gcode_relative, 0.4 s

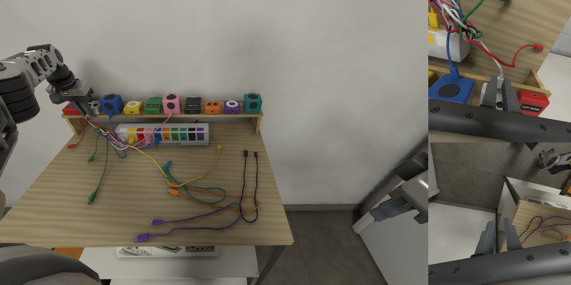R 391 -168 194, 11 14 -98, -78 63 0, 19. L 446 698 129, 18 9 -98, -43 90 0, 11. Base. Head 25 42. Camera 114 33 504, 67 31 -67, 42 -91 0

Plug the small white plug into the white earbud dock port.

T2 G91 G1 X0.6 Y0.3 Z0.2 A0.1 B0.0 C-0.1 S0.0
